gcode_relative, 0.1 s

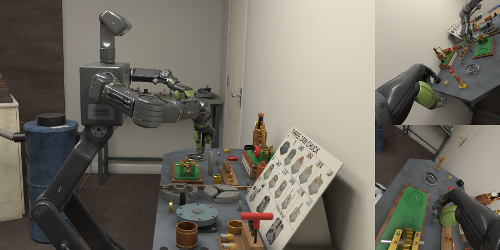R 412 -135 102, 1 0 -100, 26 97 1, 6, tips 16 37 125, 24 58 125, 7 57 126, -10 42 59, -22 41 54. L 365 333 206, 27 -31 -91, -61 68 -41, 35, tips 15 -13 125, 15 -81 126, 6 -43 74, -10 -40 66, -21 -39 60. Base. Camera 305 -1729 546, 3 98 -21, 100 -3 3

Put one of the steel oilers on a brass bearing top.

T1 G91 G1 X-6.7 Y-16.5 Z7.8 A0.0 B0.0 C0.0 S0.0
T2 G91 G1 X0.0 Y0.0 Z0.0 A0.0 B0.0 C0.0 S34.3
